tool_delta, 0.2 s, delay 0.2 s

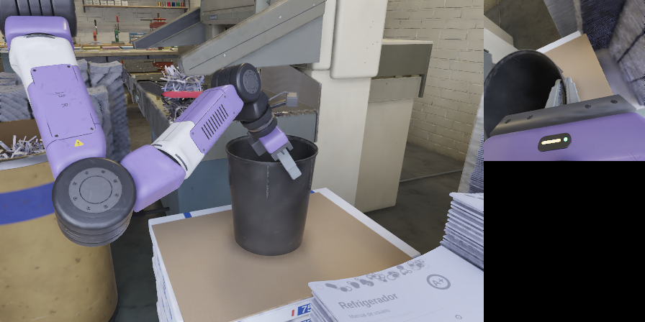R 121 316 767, 50 81 30, 30 17 -94, 10. Camera 1158, 0 36 93, 100 0 0

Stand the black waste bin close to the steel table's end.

R503499496500500500490
